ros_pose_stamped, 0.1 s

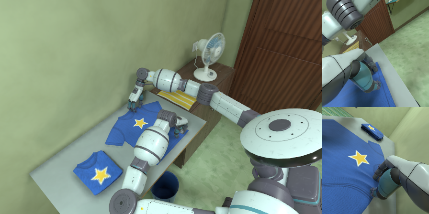R 957 -221 21, 0 1 -100, 10 100 1, 32, tips 21 30 153, 30 83 155, 6 82 155. L 587 -185 21, 1 0 -100, 10 100 0, 33, tips 21 -30 153, 30 -85 154, 6 -83 155. Camera 267 518 970, 40 -61 -69, -84 -54 0
right_pose: {position: {x: 0.9571, y: -0.2214, z: 0.0214}, orientation: {x: 0.048, y: 0.999, z: 0.003, w: 0.000}}
right_gripper: {position: 0.0321}
right_thumb: {thumb_x: 0.0212, thumb_y: 0.0303, thumb_z: 0.1534}
right_index: {index_x: 0.0296, index_y: 0.0830, index_z: 0.1548}
right_middle: {middle_x: 0.0059, middle_y: 0.0824, middle_z: 0.1546}
left_pose: {position: {x: 0.5871, y: -0.1851, z: 0.0214}, orientation: {x: 0.050, y: 0.999, z: 0.000, w: 0.004}}
left_gripper: {position: 0.0334}
left_thumb: {thumb_x: 0.0210, thumb_y: -0.0302, thumb_z: 0.1534}
left_index: {index_x: 0.0298, index_y: -0.0853, index_z: 0.1544}
left_middle: {middle_x: 0.0055, middle_y: -0.0826, middle_z: 0.1548}

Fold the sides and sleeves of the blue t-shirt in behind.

right_pose: {position: {x: 0.9578, y: -0.2219, z: 0.0164}, orientation: {x: 0.048, y: 0.999, z: 0.002, w: -0.002}}
right_gripper: {position: 0.0225}
right_thumb: {thumb_x: 0.0212, thumb_y: 0.0353, thumb_z: 0.1534}
right_index: {index_x: 0.0296, index_y: 0.0771, index_z: 0.1548}
right_middle: {middle_x: 0.0059, middle_y: 0.0774, middle_z: 0.1546}
left_pose: {position: {x: 0.5884, y: -0.1853, z: 0.0184}, orientation: {x: 0.050, y: 0.999, z: 0.002, w: 0.003}}
left_gripper: {position: 0.0241}
left_thumb: {thumb_x: 0.0211, thumb_y: -0.0344, thumb_z: 0.1533}
left_index: {index_x: 0.0298, index_y: -0.0812, index_z: 0.1544}
left_middle: {middle_x: 0.0055, middle_y: -0.0766, middle_z: 0.1548}
